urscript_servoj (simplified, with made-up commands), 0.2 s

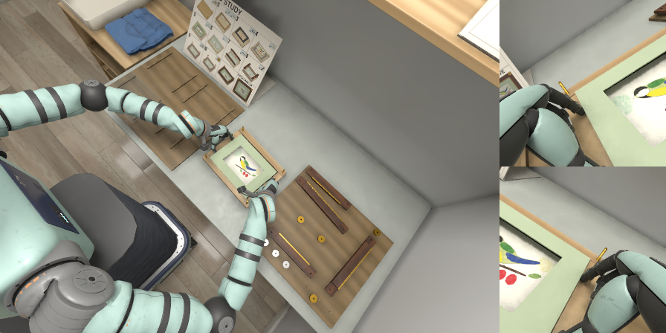R joints 30 54 -25 93 67 -60 55, 560 -304 36, 3 31 -95, 100 -8 1, 51, tips 15 -7 103, 15 78 107, 5 36 63. L joints 69 17 -66 72 51 -64 95, 578 -77 36, -2 -31 -95, -100 7 -1, 52, tips 15 7 102, 15 -78 106, 5 -36 62. Torso joints 248. Base. Camera 307 -380 871, 31 19 -93, 69 -72 8
right: servoj([0.5250, 0.9415, -0.4372, 1.6182, 1.1780, -1.0543, 0.9548])
right: rq_move(93)
right: set_thumb([0.015, -0.007, 0.103])
right: set_index([0.015, 0.078, 0.107])
right: set_middle([0.005, 0.036, 0.063])
left: servoj([1.1970, 0.3047, -1.1559, 1.2498, 0.8823, -1.1242, 1.6512])
left: rq_move(91)
left: set_thumb([0.015, 0.007, 0.102])
left: set_index([0.015, -0.078, 0.106])
left: set_middle([0.005, -0.036, 0.062])
set_torso([0.248])
set_base([0.000, 0.000, 0.0000])

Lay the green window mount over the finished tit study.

right: servoj([0.5242, 0.9513, -0.4331, 1.6221, 1.1901, -1.0564, 0.9510])
right: rq_move(95)
right: set_thumb([0.017, -0.007, 0.103])
right: set_index([0.016, 0.079, 0.106])
right: set_middle([0.005, 0.036, 0.062])
left: servoj([1.1995, 0.3132, -1.1514, 1.2586, 0.8924, -1.1308, 1.6490])
left: rq_move(94)
left: set_thumb([0.018, 0.006, 0.103])
left: set_index([0.015, -0.077, 0.107])
left: set_middle([0.005, -0.036, 0.063])
